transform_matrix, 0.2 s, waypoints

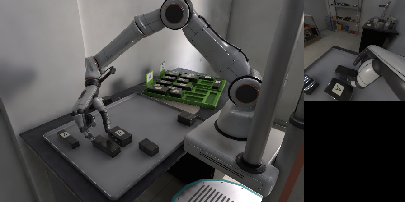R 439 393 72, -50 -6 -87, -13 99 0, 32, tips 21 30 176, 22 104 178, 9 62 105, -14 57 93, -31 55 84. Camera -193 732 573, 62 -63 -46, -71 -70 0
matrix: -0.858 -0.133 -0.496 0.439 -0.117 0.991 -0.063 0.393 0.500 0.004 -0.866 0.072; gripper: 0.032; thumb: 0.021 0.030 0.176; index: 0.022 0.104 0.178; middle: 0.009 0.062 0.105; ring: -0.014 0.057 0.093; little: -0.031 0.055 0.084

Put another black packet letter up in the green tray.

matrix: -0.859 -0.132 -0.495 0.439 -0.117 0.991 -0.063 0.392 0.499 0.004 -0.866 0.060; gripper: 0.026; thumb: 0.022 0.037 0.176; index: 0.022 0.097 0.176; middle: 0.009 0.062 0.104; little: -0.030 0.056 0.083
